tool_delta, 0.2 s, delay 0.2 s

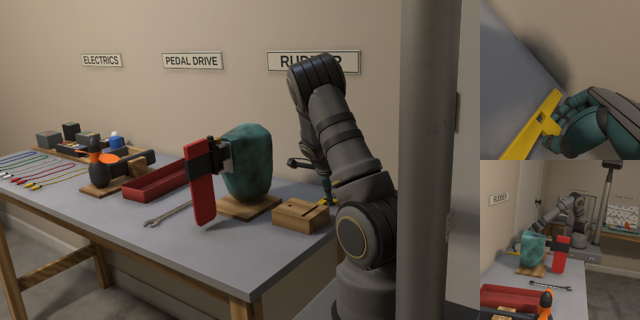R 206 510 1147, 0 100 1, 62 0 78, 17, tips 13 23 104, 20 52 105, 6 53 105. Base. Camera 522, -3 31 95, 100 9 0

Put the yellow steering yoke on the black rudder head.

R501501480500500499485t502519494i499491497m499492496 B500500500
